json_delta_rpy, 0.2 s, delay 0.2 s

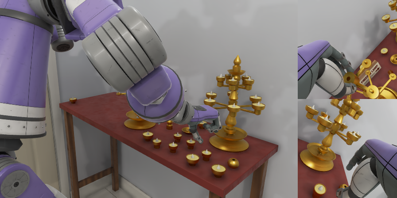R 283 -451 112, 40 -16 -90, 74 -52 42, 28, tips 15 17 124, 15 77 125, 7 44 74, -10 41 66. L 470 -83 327, 2 -2 -100, -82 57 -3, 20, tips 16 -29 124, 25 -64 126, 5 -64 125, -10 -43 56. Base. Camera -406 -649 431, 82 49 -29, 51 -86 1

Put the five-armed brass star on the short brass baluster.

{"right": {"position": {"x": 3.7, "y": -23.7, "z": -7.7}, "rotation": {"roll": 3.5, "pitch": 6.5, "yaw": -3.5}}, "left": {"grip": 0.06}}
